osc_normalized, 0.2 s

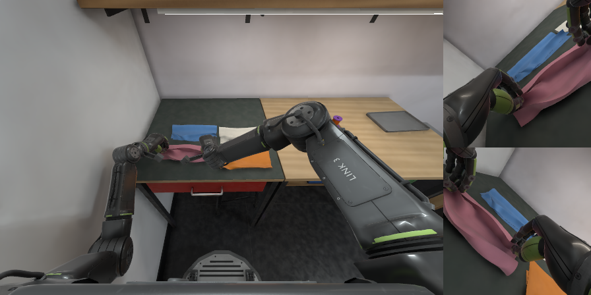R 582 80 848, 34 9 -94, 91 23 35, 0, tips 14 40 123, 21 53 125, 4 55 125, -13 48 122, -27 50 110. L 589 272 849, 33 -8 -94, -91 22 -34, 1, tips 16 -41 123, 21 -57 125, 4 -57 125, -13 -52 122, -28 -54 109. Base. Head 0 49. Camera 102 1 1414, 66 0 -75, 0 -100 0

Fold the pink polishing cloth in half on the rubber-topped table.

[-0.019, -0.002, -0.007, -0.014, 0.039, 0.001, 1.00, 0.000, 0.000, 0.000, 0.000, 0.000, 0.000, 0.000, 0.000, 0.000, 0.000, 0.000, 0.000, 0.000, 0.000, 0.000, -0.012, 0.000, -0.009, 0.011, 0.037, 0.001, 1.00, 0.000, 0.000, 0.000, 0.000, 0.000, 0.000, 0.000, 0.000, 0.000, 0.000, 0.000, 0.000, 0.000, 0.000, 0.000, 0.000, 0.000, 0.000, 0.000, 0.000]
